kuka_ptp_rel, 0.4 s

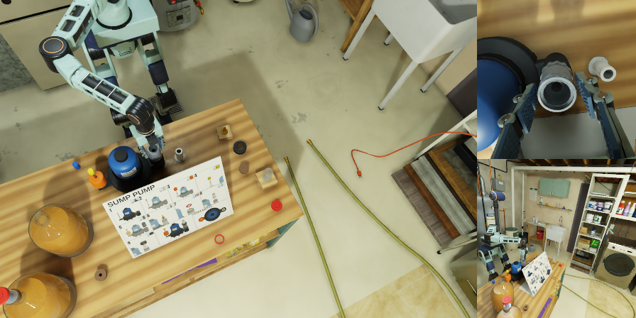R joints 46 88 89 81 93 -89 -152, 610 -63 143, 0 1 -100, -13 99 1, 57. Torso joints 396. Base. Camera 1235 -111 1388, -33 24 -91, 44 90 8

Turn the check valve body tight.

PTP_REL {A1 0.12, A2 -0.09, A3 0.02, A4 0.17, A5 0.10, A6 -0.01, A7 0.22}
GRIP(45.6)
